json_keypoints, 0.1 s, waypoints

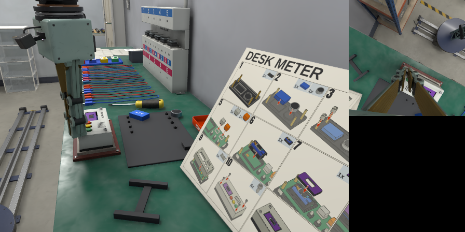R 734 172 79, 0 0 -100, -94 34 0, 7. Base. Camera 1214 -178 346, -48 79 -40, 85 52 1
{"arm": {"points": [734.7, 171.5, 198.8, 747.0, 167.2, 78.7, 721.4, 176.4, 78.8]}, "base": [0.0, 0.0, 0.000]}

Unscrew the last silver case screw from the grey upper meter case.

{"arm": {"points": [742.1, 171.8, 198.8, 754.1, 175.3, 78.8, 730.1, 167.7, 78.8]}, "base": [0.1, -0.1, 0.000]}
